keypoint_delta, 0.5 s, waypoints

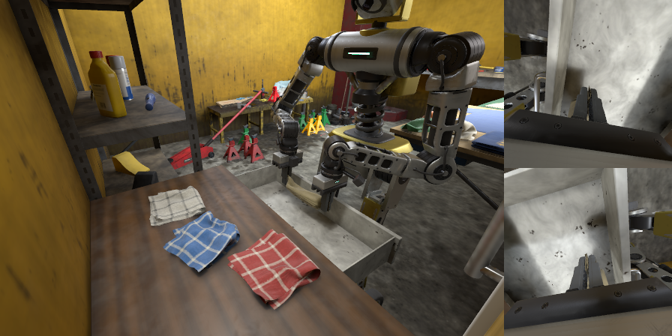R 125 484 820, -3 100 -2, 85 3 52, 5. L 234 483 640, -3 100 -3, -85 -4 -53, 5. Base. Camera 1269, -1 46 89, 100 2 0

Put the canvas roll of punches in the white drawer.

R504506502505501504498500499 L503506502508502505499500500 B500500500
